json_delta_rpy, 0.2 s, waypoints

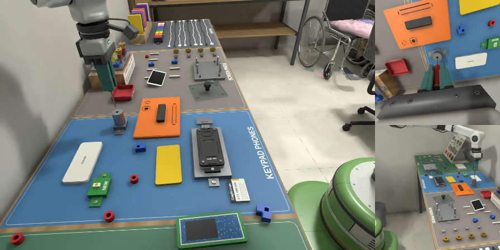R 869 -63 942, 0 0 -100, -1 100 0, 15. Base. Camera 660 476 1208, 1 -79 -61, -100 1 -4

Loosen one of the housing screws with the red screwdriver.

{"arm": {"position": {"x": 0.3, "y": 0.1, "z": 0.3}, "grip": 0.00}, "base": {"forward": 0.0, "left": 0.1, "turn_left": 0.0}}
